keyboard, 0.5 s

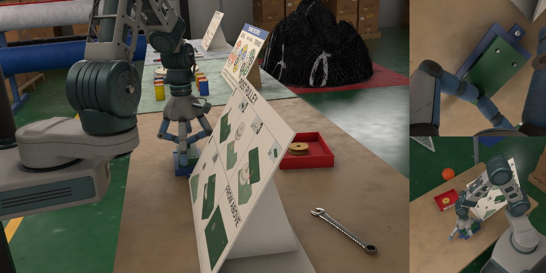R -85 430 1080, 0 100 0, -100 0 2, 5, tips 0 -12 127, 118 0 143, 0 12 127, -120 0 141. Base. Camera 471, -3 35 94, 100 8 0

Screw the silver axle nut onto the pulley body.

> e58 x5 thumb 0 2 -2 index -5 0 4 middle 0 -3 -3 ring 6 0 4
